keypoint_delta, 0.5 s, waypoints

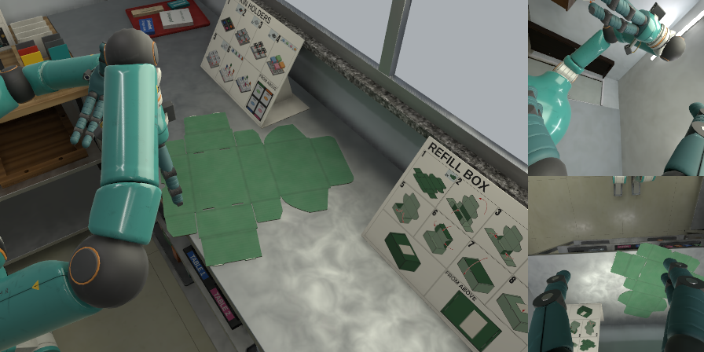R -189 584 580, 0 100 0, -54 0 84, 126, tips 0 -75 146, 12 74 147, -12 74 147. L -336 532 724, 6 -30 -95, 38 -87 30, 126, tips 0 102 126, 12 -102 129, -12 -102 129. Base. Camera 948, 0 72 70, 100 0 0

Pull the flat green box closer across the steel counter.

R500500500 L517552579613489706605304538t500500500i500500500m500500500 B500500500
